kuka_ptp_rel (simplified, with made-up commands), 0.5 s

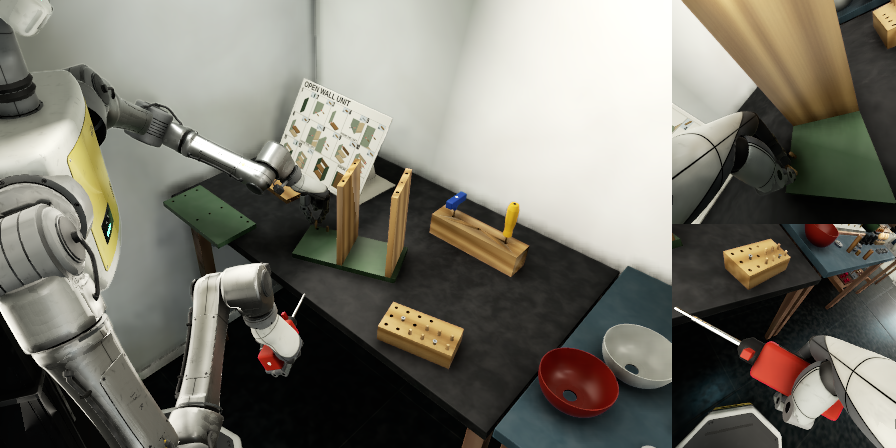R joints 15 27 -62 127 12 -109 107, 372 -85 827, -30 25 -92, 76 -52 -39, 0, tips 17 40 129, 24 57 131, 6 49 131, -11 57 130. L joints 13 56 -42 102 25 -44 44, 583 390 809, 0 0 -100, -99 11 0, 0, tips 17 -40 134, 17 -61 135, 7 -47 74, -11 -44 66. Torso joints 823. Base. Camera 313 -802 1736, 21 76 -61, 96 -26 0

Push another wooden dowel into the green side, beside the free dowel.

L: PTP_REL {A1 0.39, A2 0.96, A3 0.04, A4 -1.28, A5 1.83, A6 1.48, A7 -1.22}
